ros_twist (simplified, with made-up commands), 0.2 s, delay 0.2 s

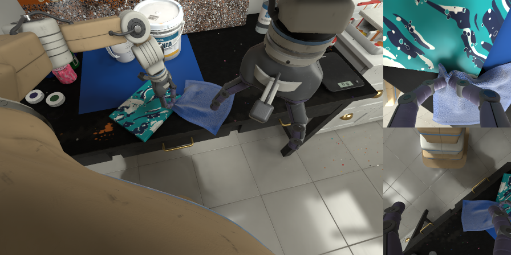R 281 40 1105, 0 0 -100, 0 100 0, 126, tips 0 -74 146, 0 74 147. L 416 336 810, 13 -14 -98, 97 21 10, 1, tips 0 10 145, 0 -7 144. Camera 76 38 1387, 43 27 -86, 53 -85 0

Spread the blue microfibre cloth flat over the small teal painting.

right_twist: {linear: {x: 0.000, y: 0.000, z: 0.000}, angular: {x: 0.00, y: 0.00, z: 0.00}}
right_gripper: {position: 0.126}
right_thumb: {thumb_x: 0.000, thumb_y: 0.000, thumb_z: 0.000}
right_index: {index_x: 0.000, index_y: 0.000, index_z: 0.000}
left_twist: {linear: {x: -0.104, y: 0.155, z: -0.001}, angular: {x: 0.12, y: 0.06, z: -0.21}}
left_gripper: {position: 0.000}
left_thumb: {thumb_x: 0.000, thumb_y: 0.000, thumb_z: 0.000}
left_index: {index_x: 0.000, index_y: 0.000, index_z: 0.000}
